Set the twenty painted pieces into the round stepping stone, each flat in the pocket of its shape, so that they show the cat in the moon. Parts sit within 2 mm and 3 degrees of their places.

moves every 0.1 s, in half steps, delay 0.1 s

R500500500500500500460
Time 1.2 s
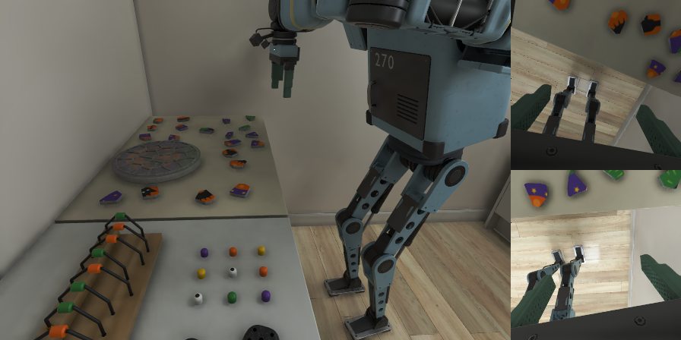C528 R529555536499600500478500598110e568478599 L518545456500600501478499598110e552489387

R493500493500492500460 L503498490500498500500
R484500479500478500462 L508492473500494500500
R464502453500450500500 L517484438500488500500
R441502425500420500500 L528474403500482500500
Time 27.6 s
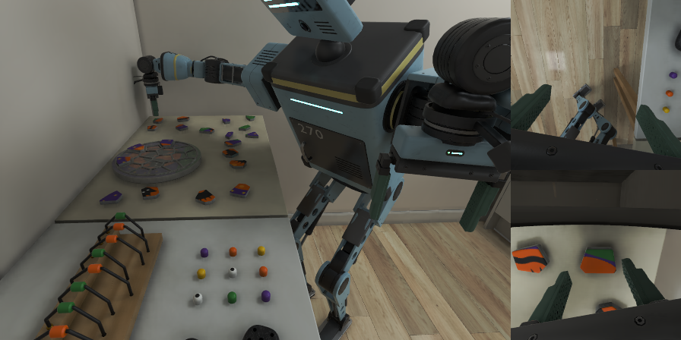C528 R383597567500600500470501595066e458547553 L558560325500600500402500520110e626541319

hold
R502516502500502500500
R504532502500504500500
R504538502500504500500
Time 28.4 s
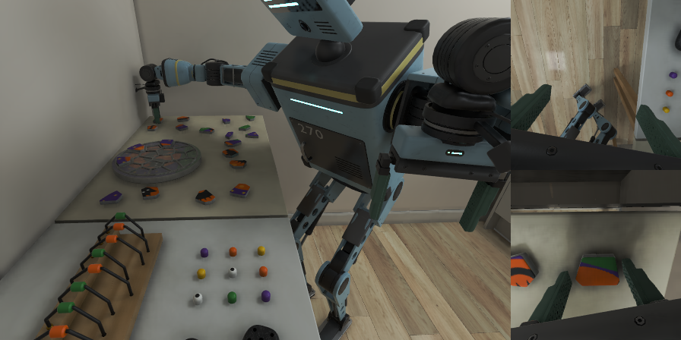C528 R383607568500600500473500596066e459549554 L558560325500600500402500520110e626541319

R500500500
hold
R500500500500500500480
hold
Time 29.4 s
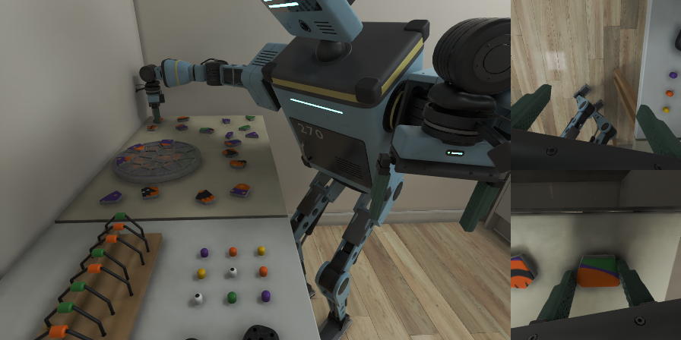C528 R383606568500600500473500596053e459549554 L558560325500600500402500520110e626541319

R507452483500486500500e509504509
R515448467500470500500e517512515
R529456439500442500500e528526522
R539466414498420500500e532534521
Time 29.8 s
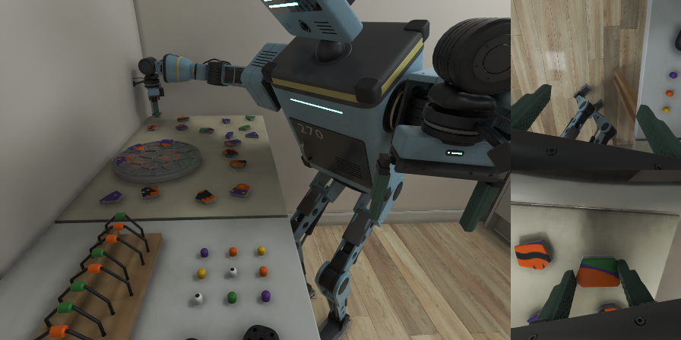C528 R386596562500600500457500590053e463552557 L558560325500600500402500520110e626541319

R546480404500408498500
R548492398500404498500
R547500396498404498500
R547502396498404496500
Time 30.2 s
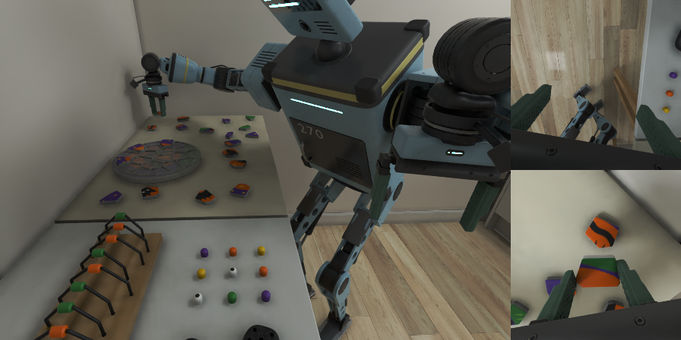C528 R396592541499600501409499541053e468559560 L558560325500600500402500520110e626541319

R548502398498402496500
R549502395498402498500
R549502395498404498500
R547500396498402498500
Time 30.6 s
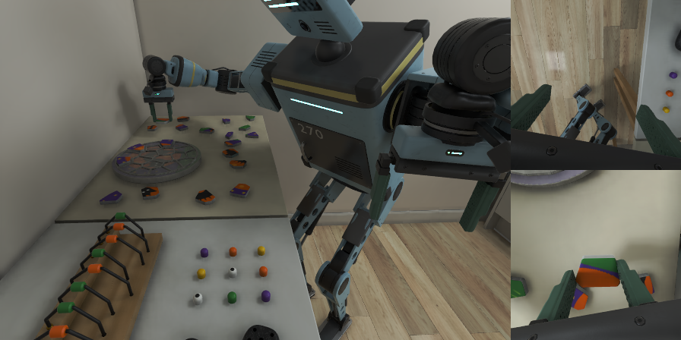C528 R407592519500600501405500470053e468559560 L558560325500600500402500520110e626541319

R547500396498402498500
R547502396498404498500
R549502395498402498500
R550502397500402498500
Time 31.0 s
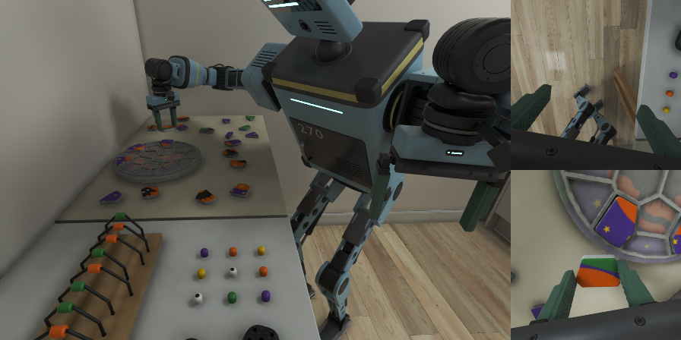C528 R417592497499600501450500413053e462552556 L558560325500600500402500520110e626541319

R548506398500404498500
R548512398498404496500
R544516406498412496500e453434446
R539520416498422498500e457448441
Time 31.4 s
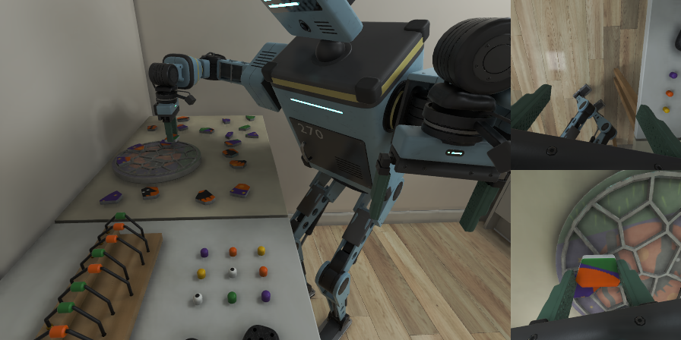C528 R428593475499600501521501402053e452537546 L558560325500600500402500520110e626541319

R529520437498442498500e468466453
R517514460498464498500
R508508481500484498500
R503504494500494500500
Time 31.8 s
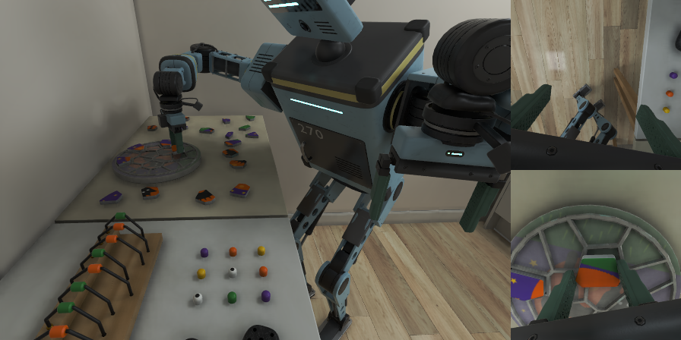C528 R434597463500600500556500417053e447532538 L558561325500600500402500520110e626541319

hold
hold
R500504504
R501510506
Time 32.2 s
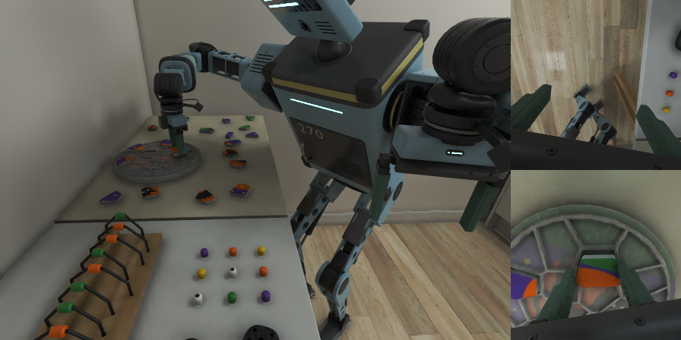C528 R434597463500600500557500418053e447532538 L558560325500600500402500520110e626541319

R502516504
R500518500
R500514498
R500508500500502500510
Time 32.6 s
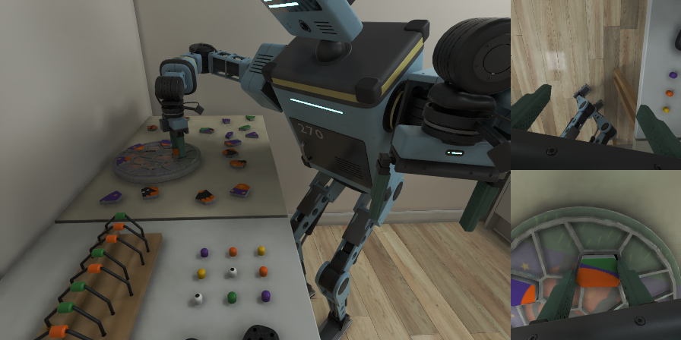C528 R434600463500600500557500418053e447533538 L558560325500600500402500520110e626541319

R500504502500500500507
R500502500500500500500
R500500500
hold
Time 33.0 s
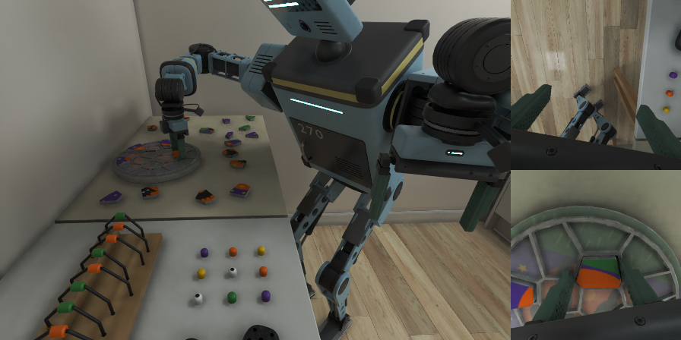C528 R434601464500600500556500417060e447533538 L558560325500600500402500520110e626541319

hold
R500486500
R500472498500502500497
R499466484500514500500
R493470464500532500500
